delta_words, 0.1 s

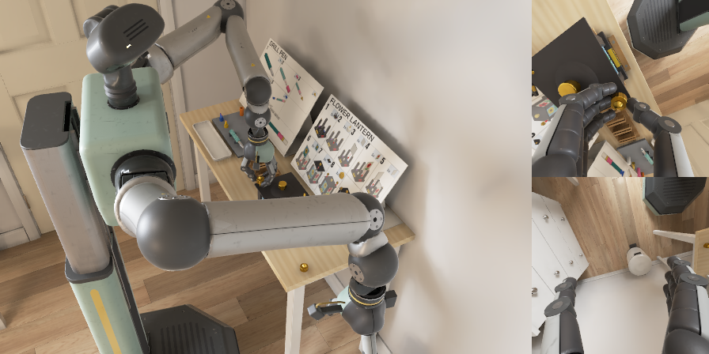R 165 855 491, 0 100 0, -24 0 97, 126, tips 0 -75 145, 23 74 147, 0 74 147, -23 74 147. L -21 1045 1156, 2 100 0, -99 2 14, 19, tips 0 17 145, 23 -15 146, 0 -20 147, -23 -13 146. Base. Camera 1209, 0 67 74, 100 0 0

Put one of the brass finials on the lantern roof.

R right 0 tipaway 0 L down 6 tipaway 0 close 15t500495499i500500500m500507498r500500500 B500500500
